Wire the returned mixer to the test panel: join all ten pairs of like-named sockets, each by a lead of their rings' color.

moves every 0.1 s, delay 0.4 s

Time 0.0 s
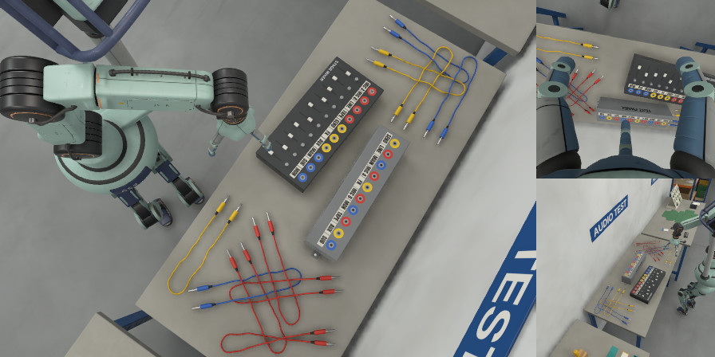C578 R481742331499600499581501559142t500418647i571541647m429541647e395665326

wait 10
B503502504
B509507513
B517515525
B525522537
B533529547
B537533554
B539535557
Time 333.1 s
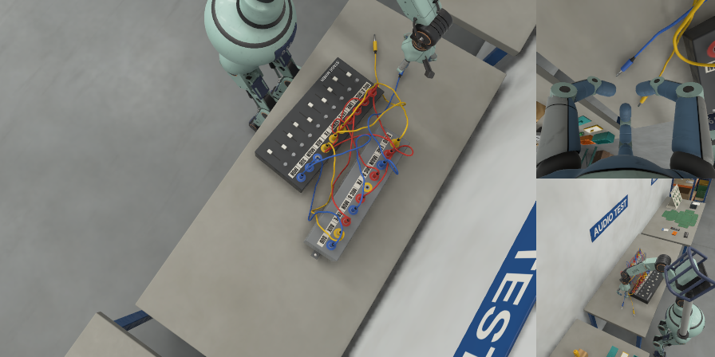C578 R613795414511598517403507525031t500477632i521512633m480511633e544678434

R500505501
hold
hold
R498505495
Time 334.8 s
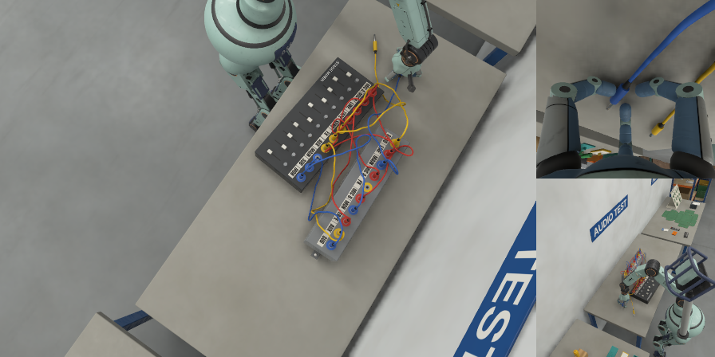C578 R614824418508598520407500538030t500477632i520512632m480511633e560694428

R500503501t500504500i497498501m504498500
R500503500t500504500i497498501m504497500
R500503500m504497500
R500503501t500498500i502501502m505497500
R500503501t500499500i502500502m501500500
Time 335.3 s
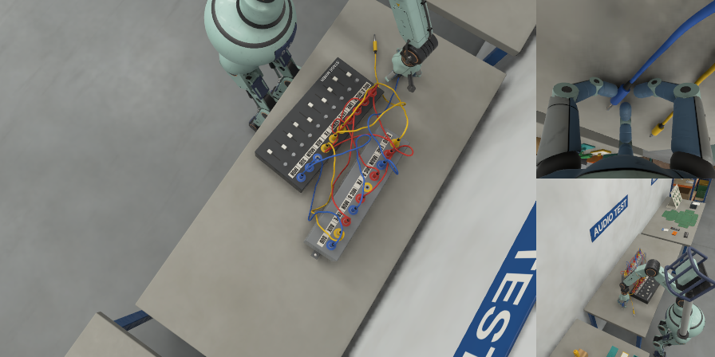C578 R614824417508598519407500538024t500480632i517510631m482510633e561694428

Rt500506496i494496497m507496494
Rt500513492i487492491m513492488
R501503501t500516490i483490487m517489485
Ri486490489m513489488
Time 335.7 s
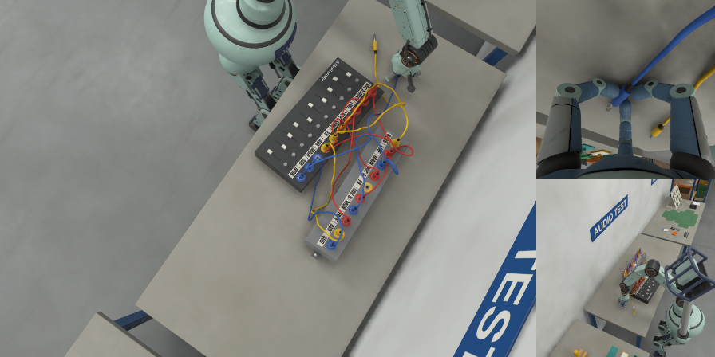C578 R614824417508598519407500538018t500481633i514509631m486508633e561694428

Rt500515491i490489491m510488490
Ri490488491m510487490
Ri490488490
hold
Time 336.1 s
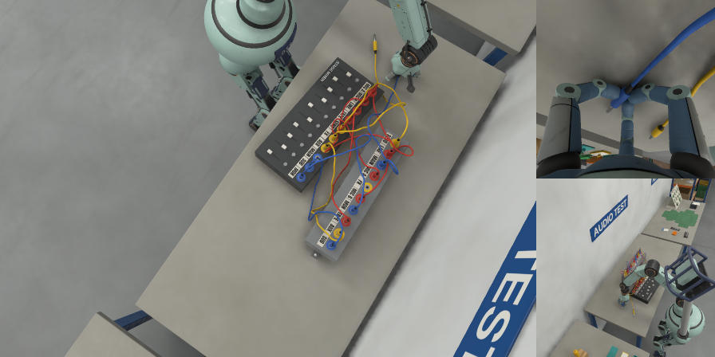C578 R614825417508598519407500538009t500484631i507508628m494508629e561694428

R500499500i490487489m509486489
R499486500501499499500
R495470499501498498500
R485456496502494496500
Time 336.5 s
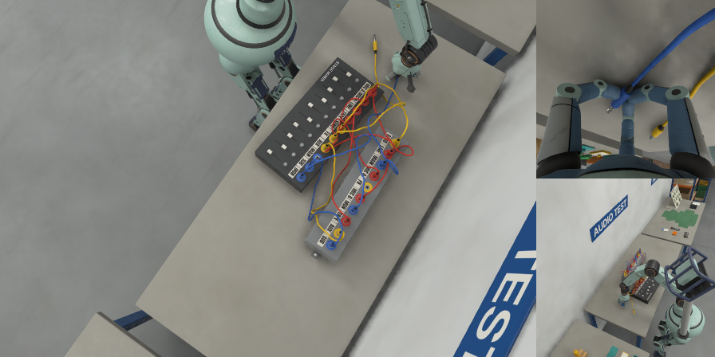C578 R614825417508598519407500538008t500484631i507508629m494508630e561694428

R475448494504489494500m508485489
R466449493505485489500
R460451492505482485500
R457453491503481481500i491487488m507485489
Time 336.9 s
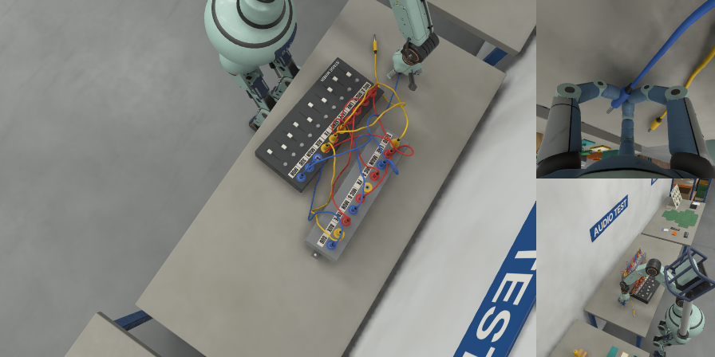C578 R613818417509598520407501536008t500484631i507507629m495507630e557690429

R458455489501481477500
R461459484497482475500
R463464478493485473500m506485490
R467471471488488472500
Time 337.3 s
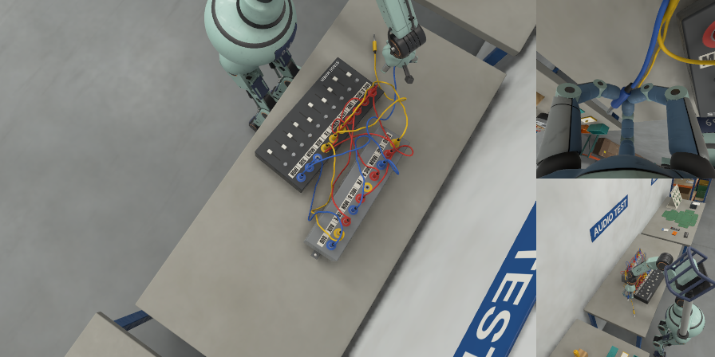C578 R599796414519594529402514517008t500484631i507507629m494507630e538676432

R470477464484490473500
R473483458481492475500m505484490
R474487454479494476500
R474492452476496478500
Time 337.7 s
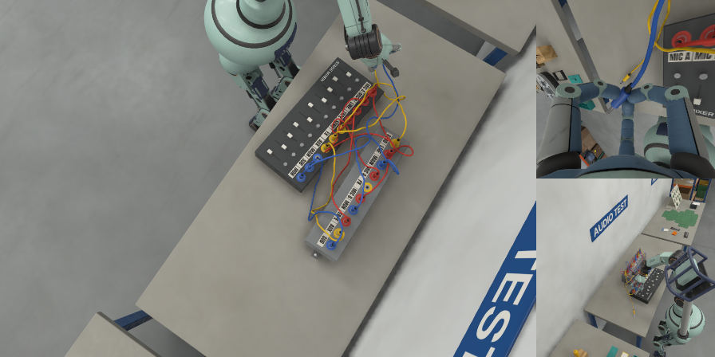C578 R583778408544583534414550491008t500484631i507507629m494507630e519667439

R474495449473498480500i492487489m504484491
R474498449472499483500
R473501450470500486500
R473504451469501488500
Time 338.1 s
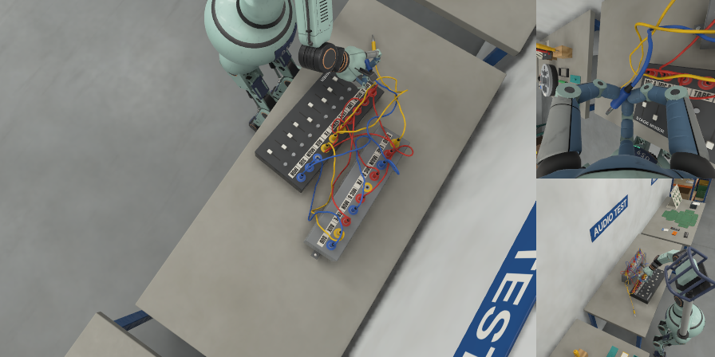C578 R572769390571567521441574466008t500483631i507507629m494507630e513666437

R474506454469502490500
R474510455467504493500t500516490i493486489m503484492
R474514457467505495500
R474522460468505498500
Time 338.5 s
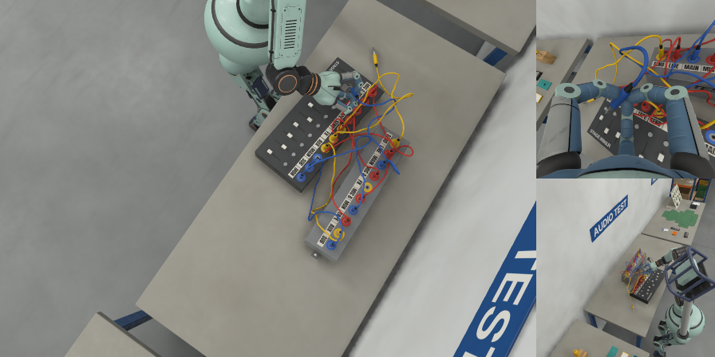C578 R561767367587548499462566435008t500483631i507507629m494506630e510670423

R474531463470506500500
R480540473478506501500
R486544484486504501500
R494539493492502501500
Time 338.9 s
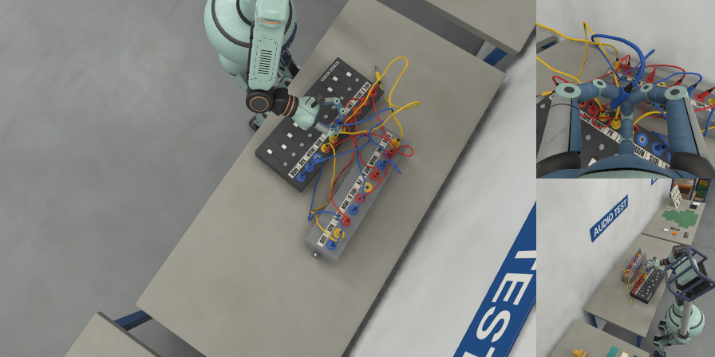C578 R550771346592531476466534412008t500483631i507507629m494506630e504679407

R498529499t500517490i487489487m515489485
R499518500499501501500
hold
hold
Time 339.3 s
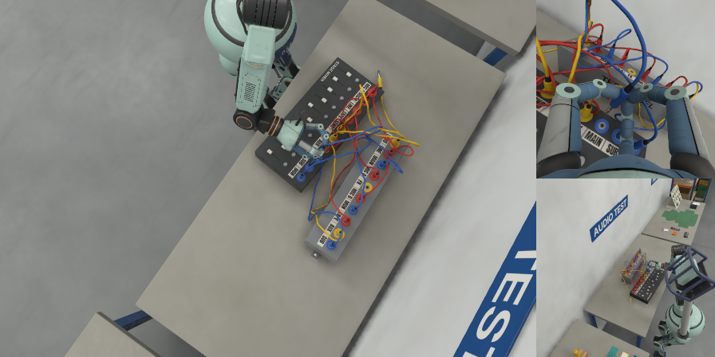C578 R541787333590520461460503409008t500483631i507507629m494506631e498694389

hold
hold
hold
hold
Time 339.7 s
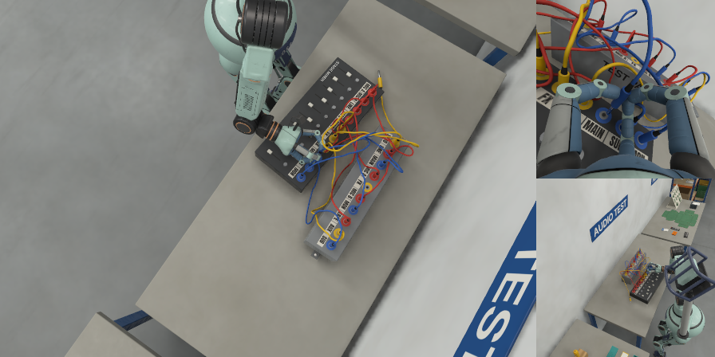C578 R540795333589519459459499409008t500484632i507507630m495507630e497701384

hold
hold
hold
hold
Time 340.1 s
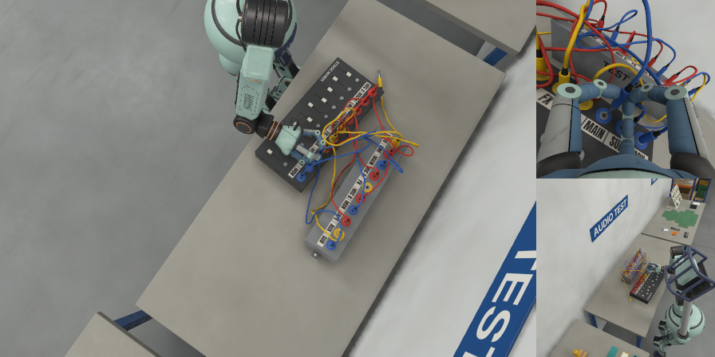C578 R541795333589519459459499409008t500484631i507508630m495507630e497701384

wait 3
R501502501499500501500
R503503502497500502500
R503504502496500502500
R503505502497500502500
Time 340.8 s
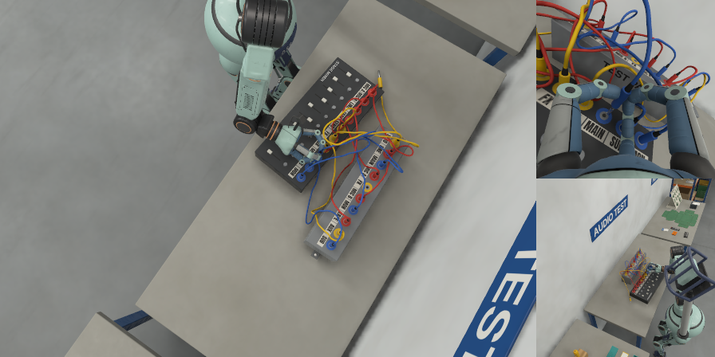C578 R541795333589519459459499409008t500484631i507508630m495507630e497701384

R502505502
R500505501499500501500
R499505500
R499505499
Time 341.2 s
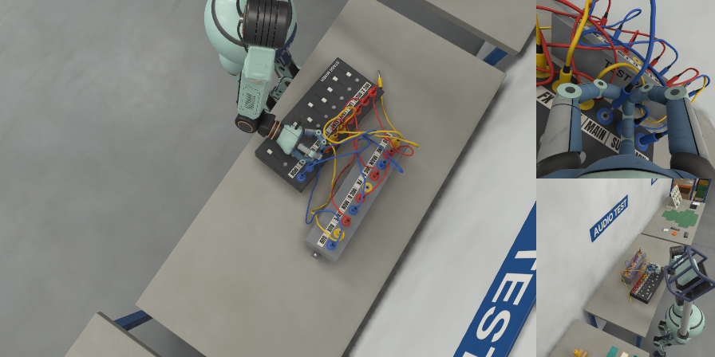C578 R542796334589519458459495409008t500484631i507508630m495507630e498701384

R500506499
R500506500
hold
hold
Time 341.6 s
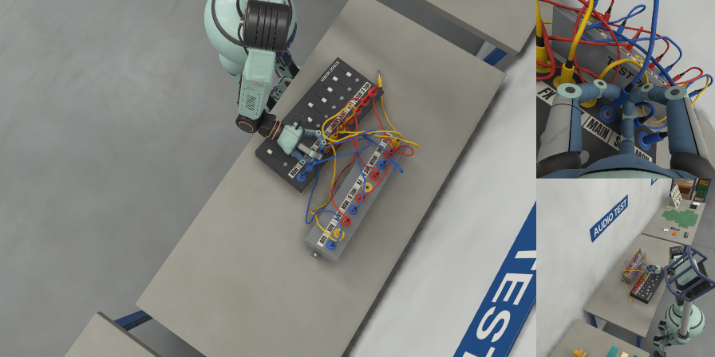C578 R542798334589520458459493409008t500484631i507508630m495507630e498702383

hold
hold
hold
R500500499504498508500t500519487i483487482m517486481
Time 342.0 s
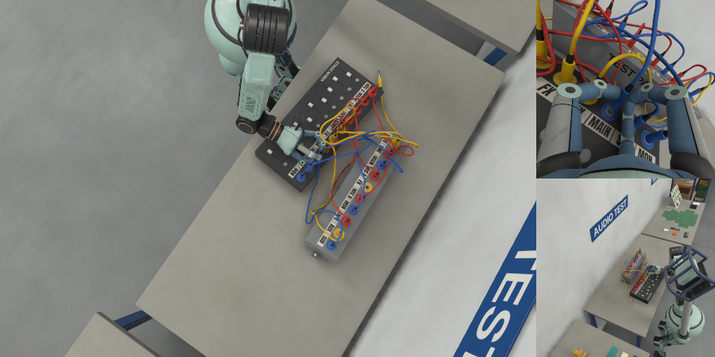C578 R542800334589520458459493409008t500484631i507508630m495507630e498704382

R501501499508495517500t500522485i481485479m519485477
R501502499509495520500i480485479m519484477
R499503499509495521500
R498505499509495521500i480484478
R498508498508495521500
R499513499506496518500
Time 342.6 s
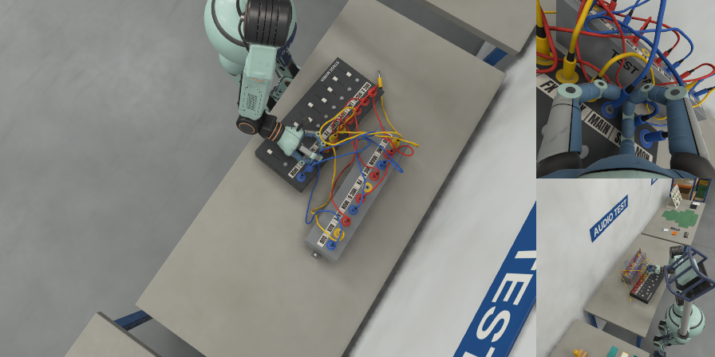C578 R542800334587533463463493407008t500485631i507508630m495508631e499699386

R501516498504497514500t500523484i479484477m519483476
R502519498502498508500
R502518499
R502514499
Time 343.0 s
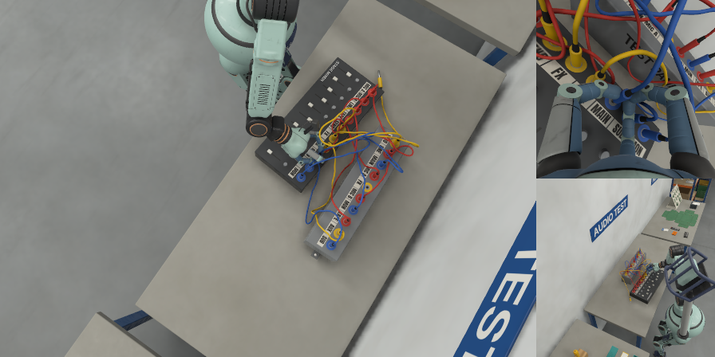C578 R541803334575562475472495404008t500485632i507508630m496508631e504690394

R502513499501500501500
hold
hold
hold
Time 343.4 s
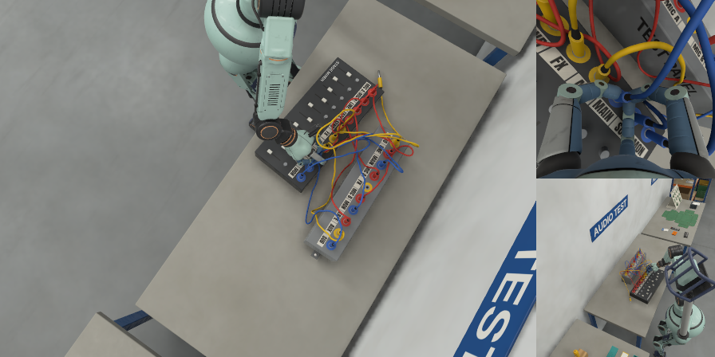C578 R541807334567571479475495403007t500485632i508508630m496508630e506690394

R501506499t500516490i484488486m515488485
R500501500t500505497i494496496m505496496
R500500500t500499500i501500500m499501500
R500500500t500497500i503501500m497502500
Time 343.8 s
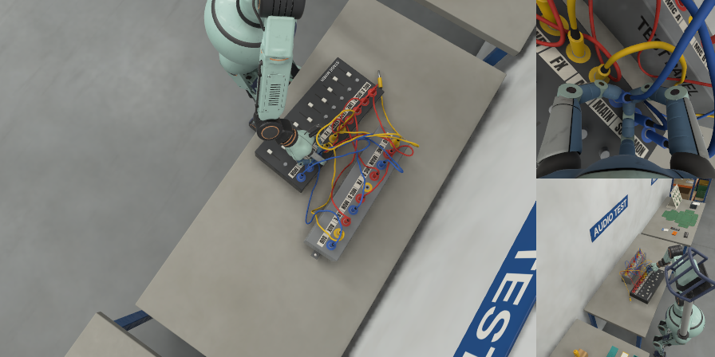C578 R541807334567572479475495403007t500485632i508508630m496508630e507690394

R495492503498500495500t500495500i505502500m494503500
R488484505496500489500t500491500i509503501m485506501
R480479509495499486500t500494500i510503502m484504501
R476480511495499486500t500499500i509502502m490501501
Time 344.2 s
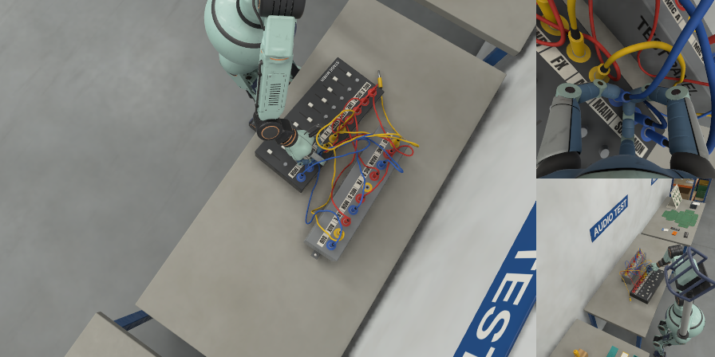C578 R541807334566572480475496403010t500483632i508508630m495508631e507689395

R474483513496500487500i506502501m497499501
R474486514497500488500i502500501
R473488515498500492500i499500500
R474490515
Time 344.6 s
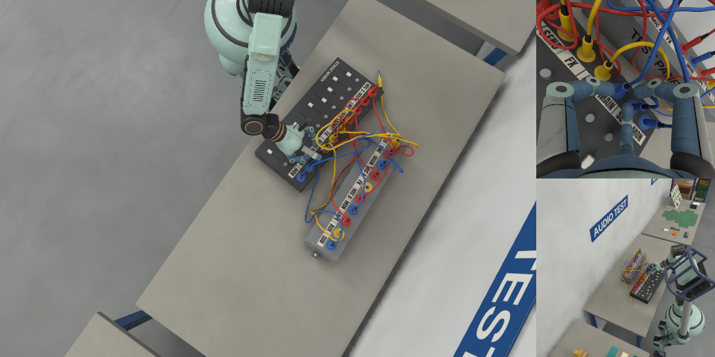C578 R535799337577560476475494403030t500475632i518511632m481513632e501688395

R478492513
R484495510500499500500
R491498505
hold
